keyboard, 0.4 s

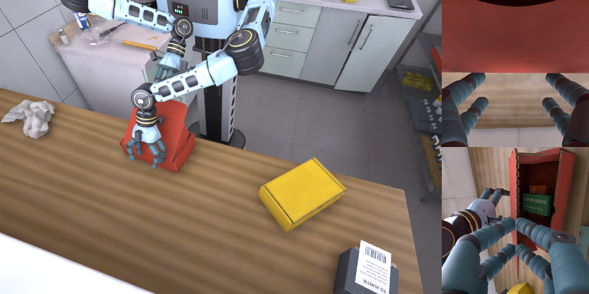R -189 525 642, -28 68 -68, 27 73 63, 0, tips 19 -6 131, 19 6 131, -19 6 131, -19 -6 131. L -243 650 456, -14 93 -35, 92 0 -38, 69, tips 18 43 131, 19 -42 131, -19 -43 131, -19 43 131. Base. Camera 730, 1 79 62, 100 -1 0

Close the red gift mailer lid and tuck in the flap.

R> d4 f24 w8 k3 j1 thumb 0 -1 0 index 0 1 1 L> w1 k1
